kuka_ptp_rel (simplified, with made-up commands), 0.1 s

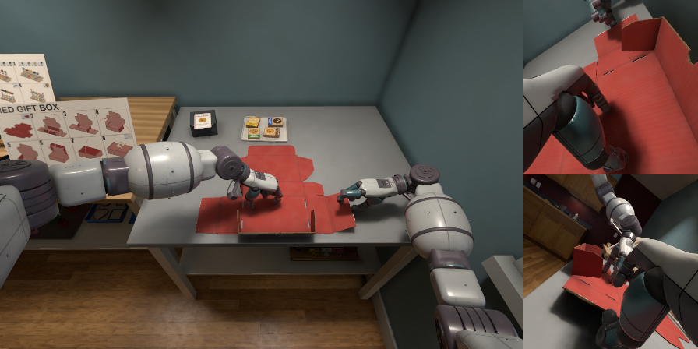R joints 26 25 3 69 95 -102 -93, 586 -292 48, 1 60 -80, -1 80 60, 26, tips 24 26 132, 25 91 135, 9 54 93. L joints 70 34 -94 91 81 -36 -23, 617 -11 23, 1 0 -100, -26 96 -1, 47, tips 22 -11 153, 22 -102 155, 9 -54 92. Torso joints 568. Base. Head 0 48. Camera 102 -1 747, 67 0 -74, 0 -100 0

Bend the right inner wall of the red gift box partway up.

R: PTP_REL {A1 0.17, A2 0.06, A3 -0.58, A4 -1.08, A5 3.18, A6 0.16, A7 -0.22}
R: GRIP(23.4)
L: GRIP(46.1)
